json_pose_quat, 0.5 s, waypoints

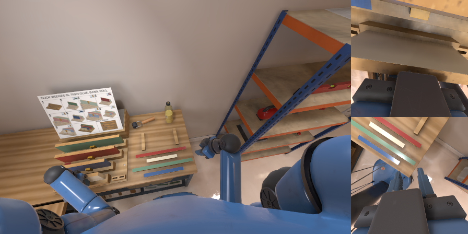R 346 -180 254, 30 30 -91, 71 -71 0, 36. L 306 489 83, -2 0 -100, 4 -100 0, 27. Base. Camera 103 -11 918, 58 -9 -81, -15 -99 0
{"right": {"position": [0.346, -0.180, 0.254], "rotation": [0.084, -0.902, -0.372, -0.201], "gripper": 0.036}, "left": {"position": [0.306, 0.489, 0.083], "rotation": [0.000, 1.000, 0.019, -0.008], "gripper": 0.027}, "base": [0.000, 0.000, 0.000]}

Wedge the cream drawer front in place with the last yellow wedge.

{"right": {"position": [0.344, -0.179, 0.255]}, "left": {"position": [0.306, 0.489, 0.063], "rotation": [-0.001, 1.000, 0.019, -0.007], "gripper": 0.000}}
